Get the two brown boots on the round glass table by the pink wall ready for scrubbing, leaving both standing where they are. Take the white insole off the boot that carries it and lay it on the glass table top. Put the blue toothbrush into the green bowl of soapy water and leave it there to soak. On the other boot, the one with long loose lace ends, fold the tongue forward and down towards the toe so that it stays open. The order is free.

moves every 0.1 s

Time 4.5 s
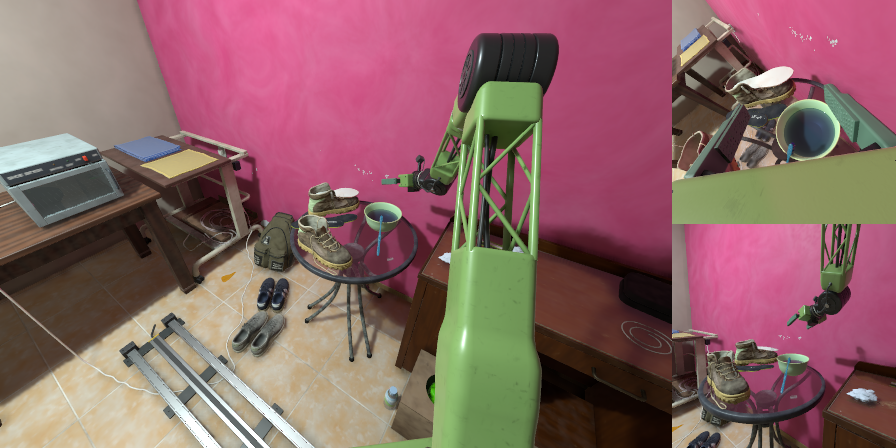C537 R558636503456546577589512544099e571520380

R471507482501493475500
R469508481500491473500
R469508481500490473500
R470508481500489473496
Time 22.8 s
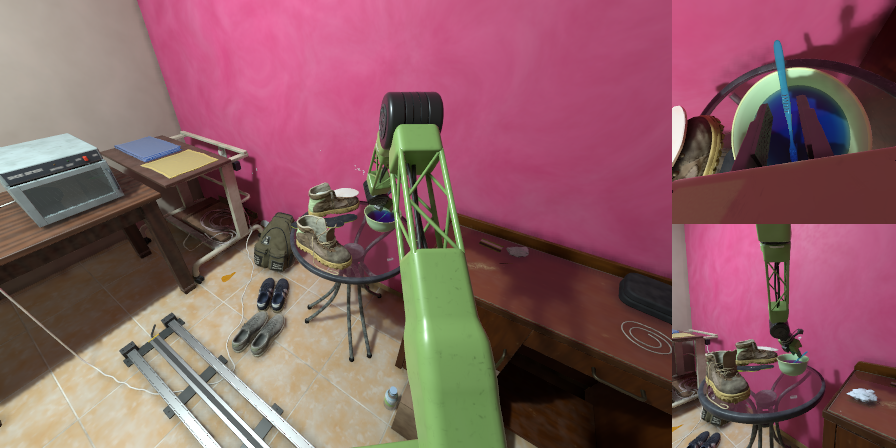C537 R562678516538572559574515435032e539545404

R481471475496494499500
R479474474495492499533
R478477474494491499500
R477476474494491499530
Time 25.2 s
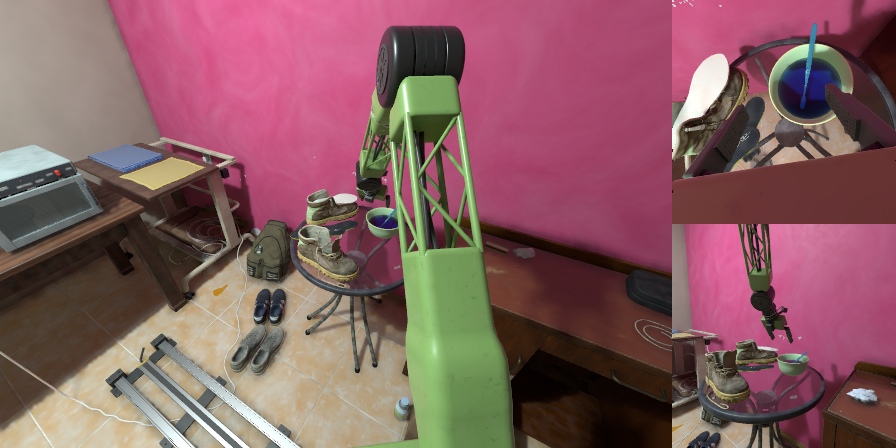C537 R541655493523579557590504457104e534518379

B530541477
B531545476
B532548475
B534551474
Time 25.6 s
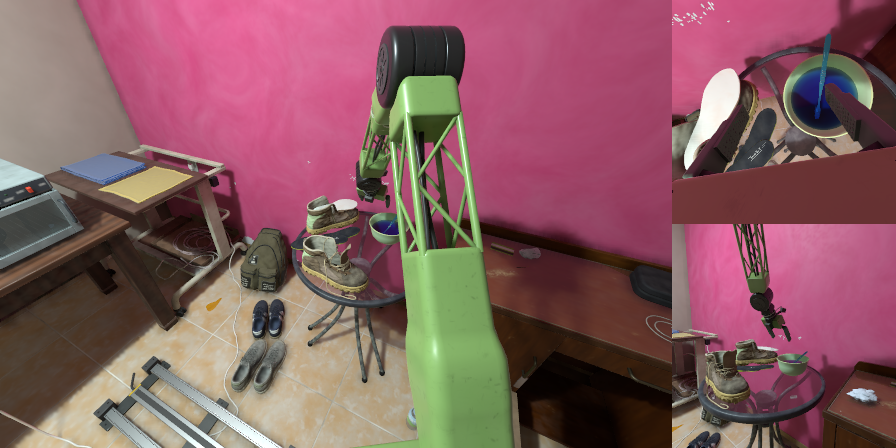C537 R541655493523579557590505457104e534518379

B534554472
B534558471
B534560470
B534563469
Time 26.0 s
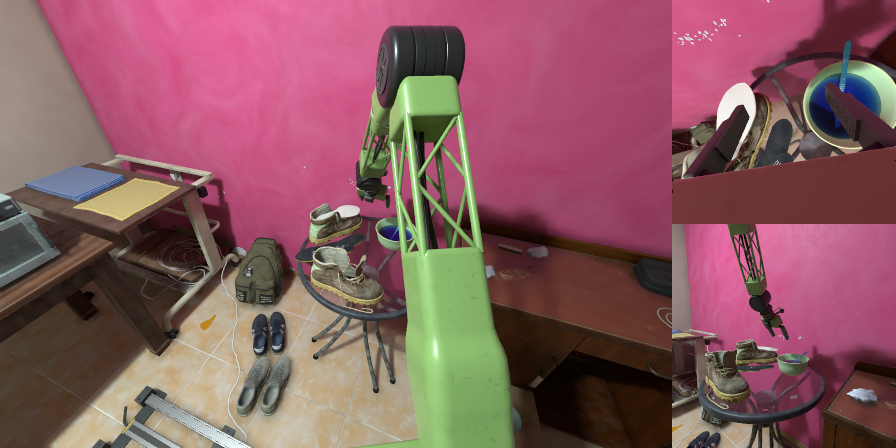C537 R541655493523579557590504457104e535518379

B533565469
B531566469
B530567468
B529568468
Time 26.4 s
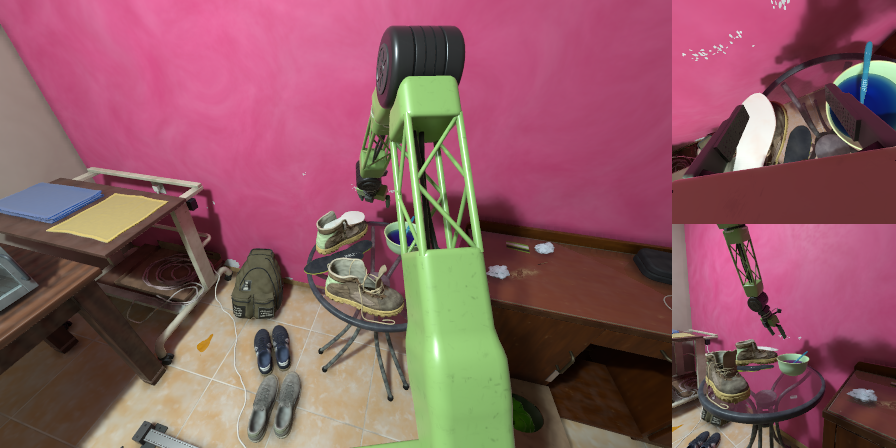C537 R541655493523579557590504457104e535518379

B527569469
B524568469
B522567469
B521566470
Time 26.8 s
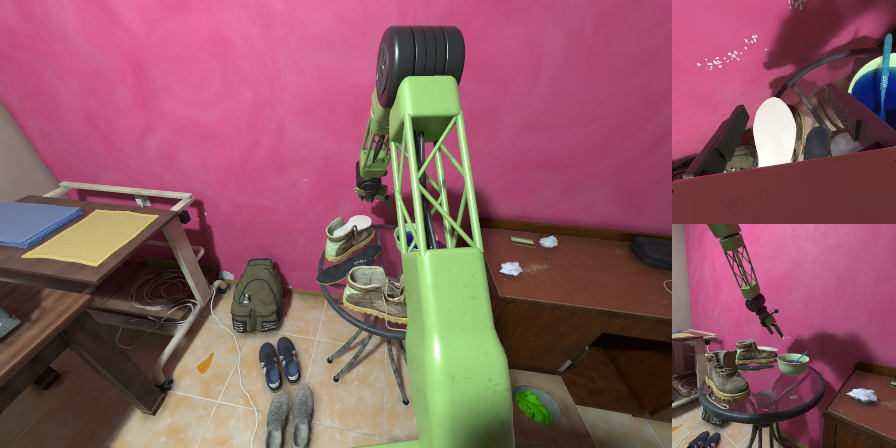C537 R541655493523579557590504457104e535518380

B519565471
B516563472
B514560473
B512557475
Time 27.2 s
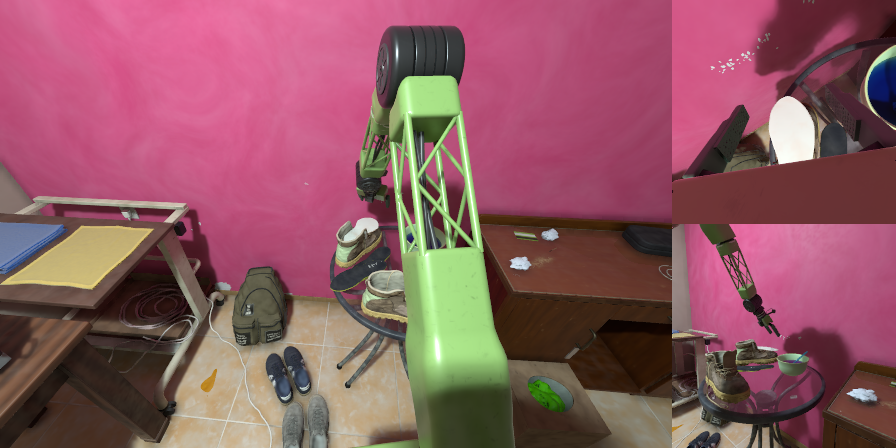C537 R541655493523579557590504457104e535518380

B510553476
B509550478
B507546480
B506542481
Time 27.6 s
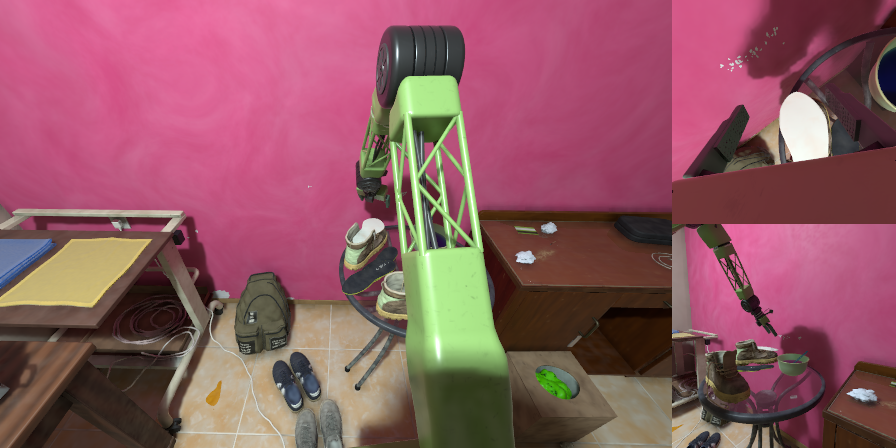C537 R541655493523579557590504457104e534518381

B505537483
B503533485
B502528488
B502523490
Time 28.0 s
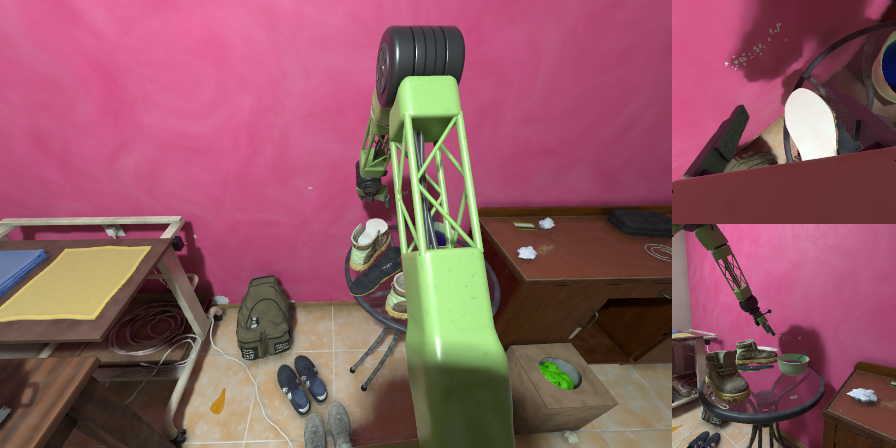C537 R541655493523579557590504457104e534518381

B502518492
B501513494
B500507497
hold
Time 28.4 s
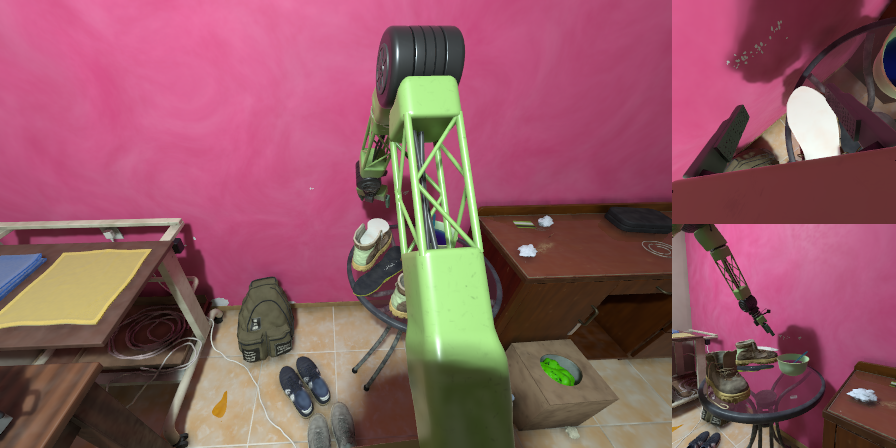C537 R541655493523579557590504457104e533518381

hold
hold
hold
R504511499
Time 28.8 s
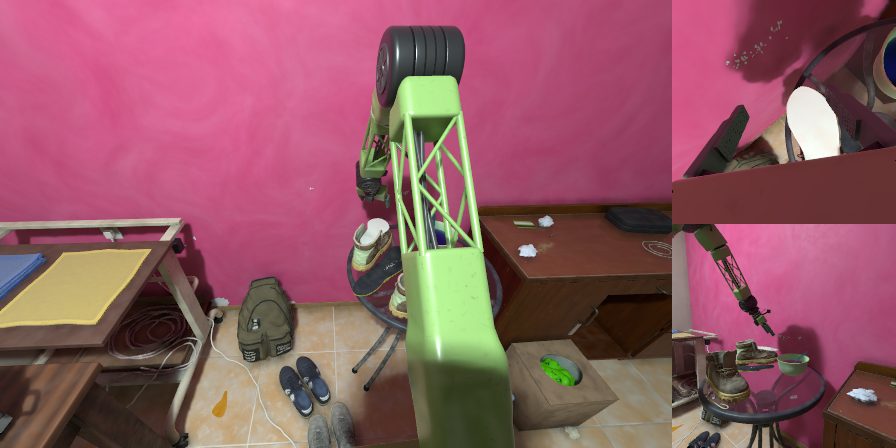C537 R541655493523579557590504457104e533518381

R509523498
R513533498
R514535497
R512533497500499500500
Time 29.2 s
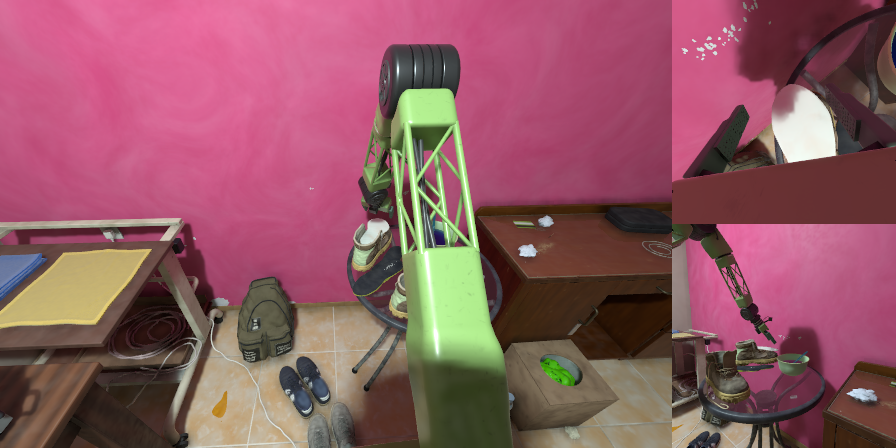C537 R547669491523579557590504457104e535524387

R508528498
R505522498
R502521500
R501518500
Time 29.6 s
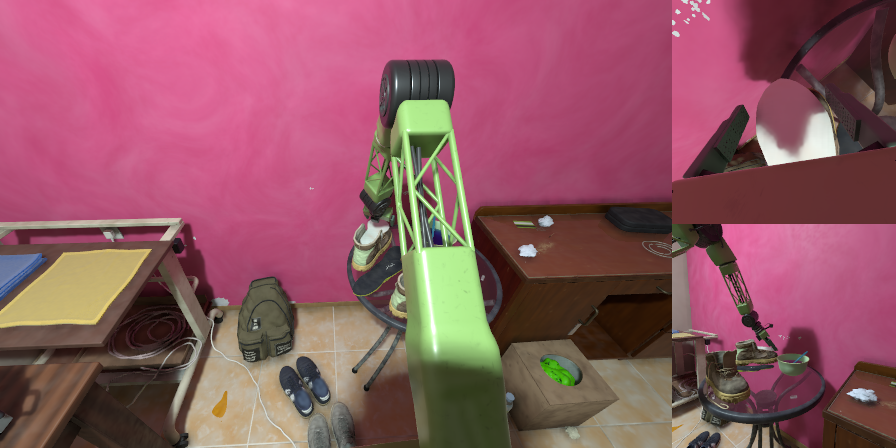C537 R549679491523579557590504457104e537530393

R500516500
R500509500
hold
hold
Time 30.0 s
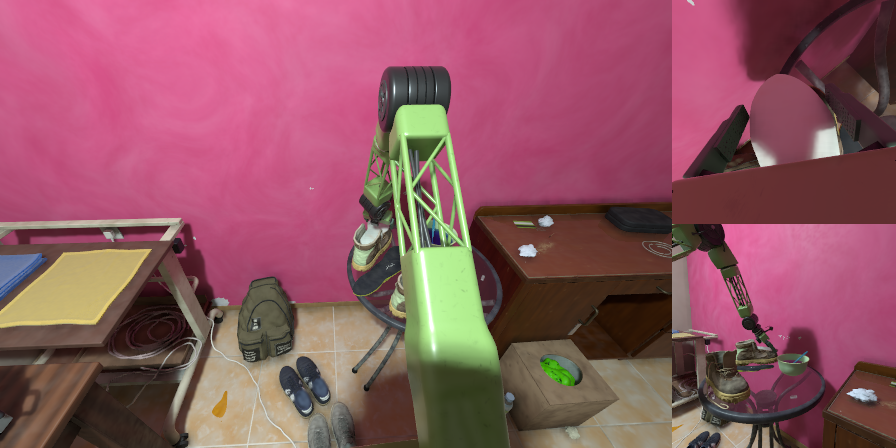C537 R549682491523579557590504457104e537533395

R500500500500500500473
hold
hold
hold
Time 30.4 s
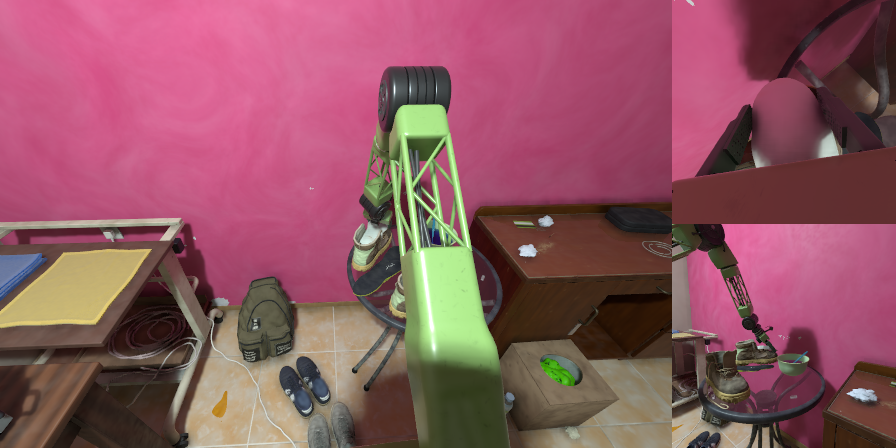C537 R549682491523579557590504458080e537533395

hold
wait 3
R500499500
R500492500
R500484500
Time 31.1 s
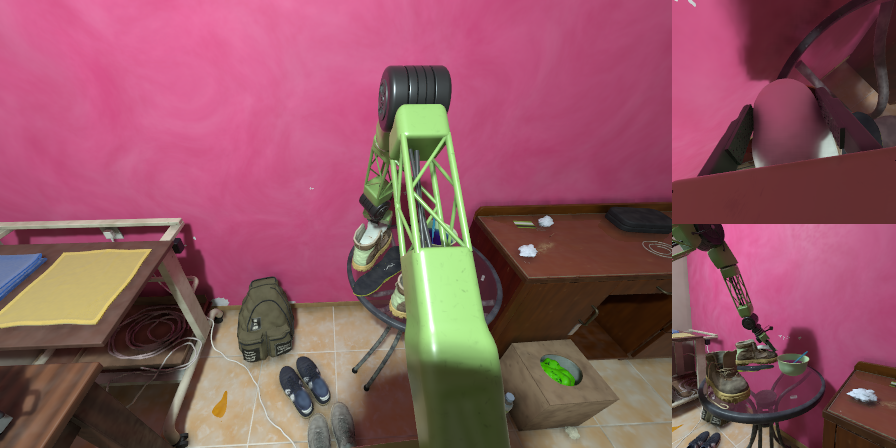C537 R549681491523579557590504458079e537532394

R500479499
R500479499
R499476499
R499470498
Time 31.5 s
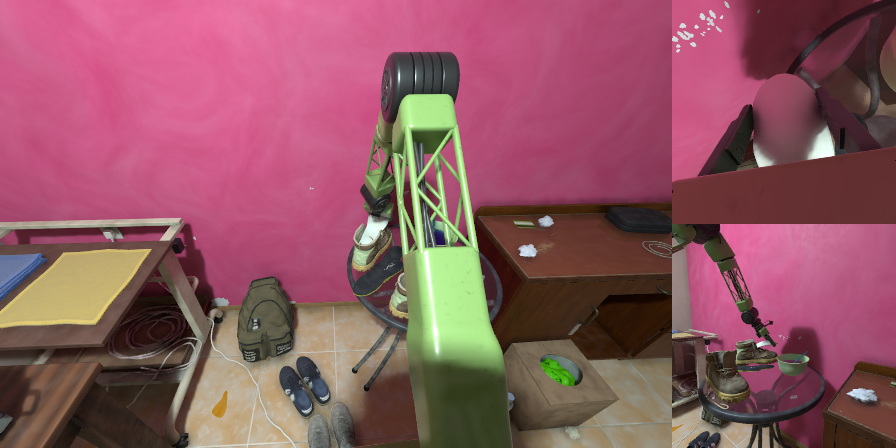C537 R548672490523579557590504458079e537526389

R499462497
R499458497
R498456496
R498456496
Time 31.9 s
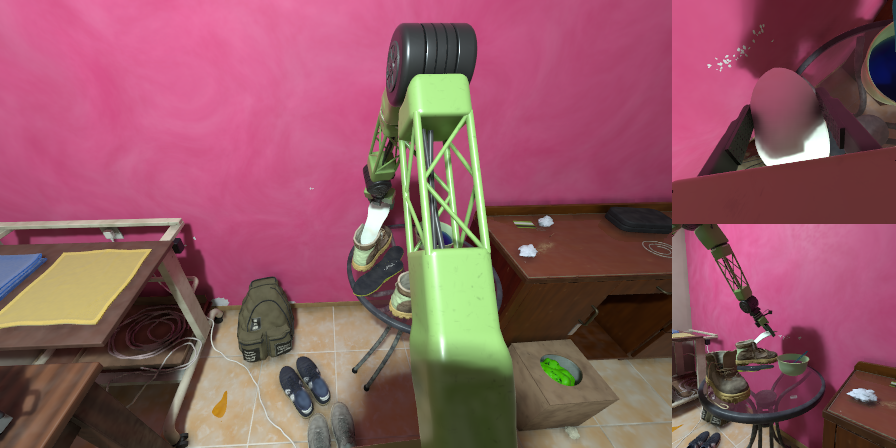C537 R548654489523579557590504458079e537515379

R498457496
R498460497
R499469498
R499479498
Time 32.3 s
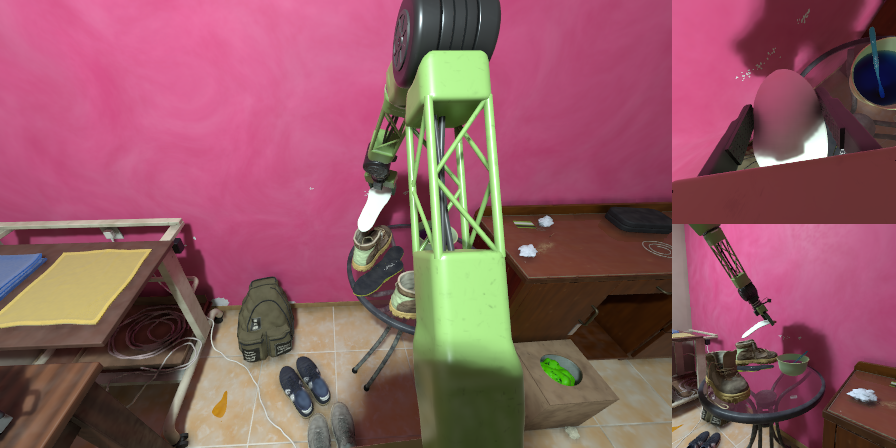C537 R547637488523579557590505458079e537507369

R500490499
hold
hold
hold
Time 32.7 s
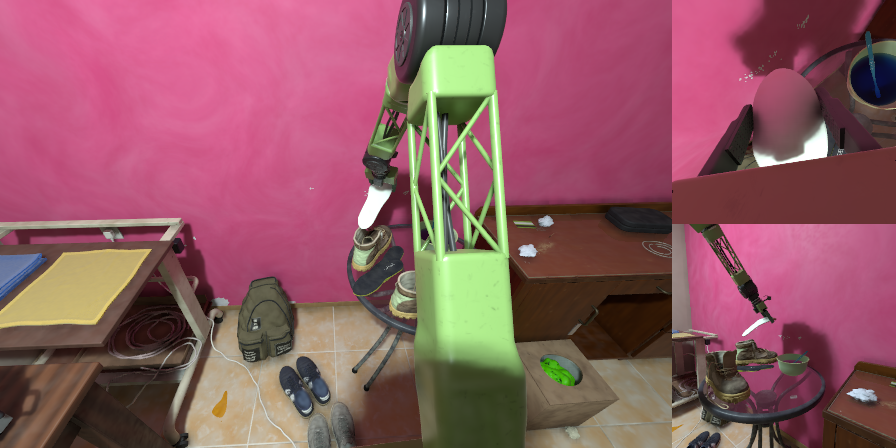C537 R547634488523579557590504457079e537505367

hold
R509500493500503499500
R520500484500507499500
R531500476501511499500
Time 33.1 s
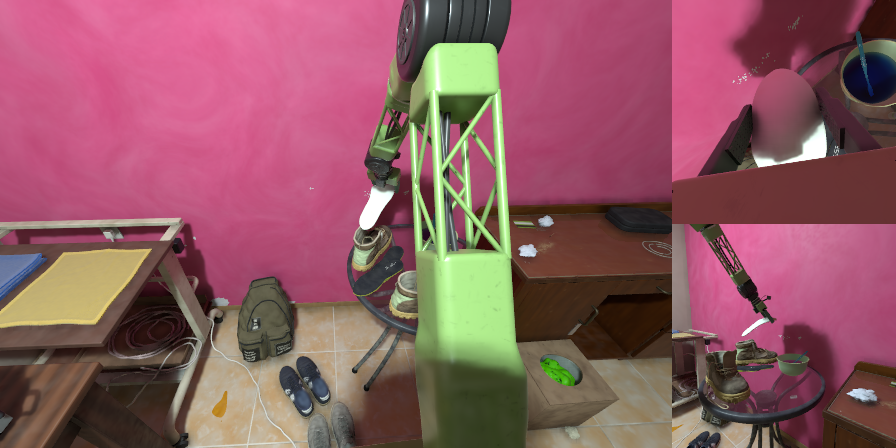C537 R551634484526579556588504453079e538504365

R539501471501514498500
R542502467501515498500
R543501466501515497500
R544500466500515497500
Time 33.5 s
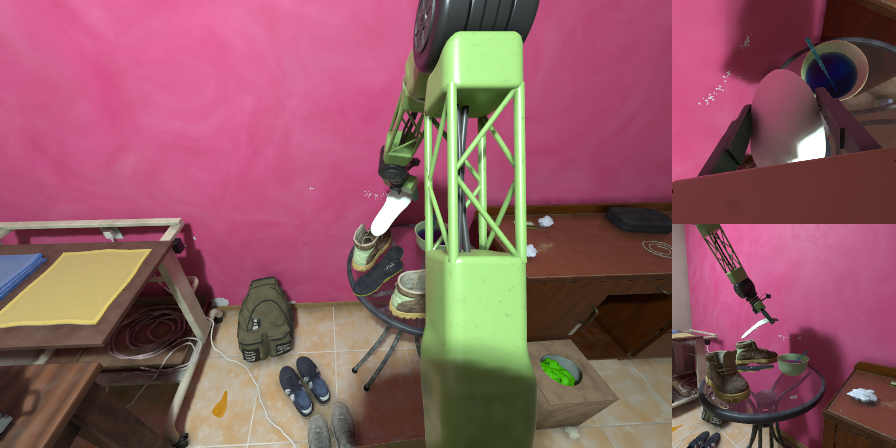C537 R569635470540577550576502435079e543501361

R543501466500516498500
R543501465500516498500
R543501464500516497500
R544501464501516497500
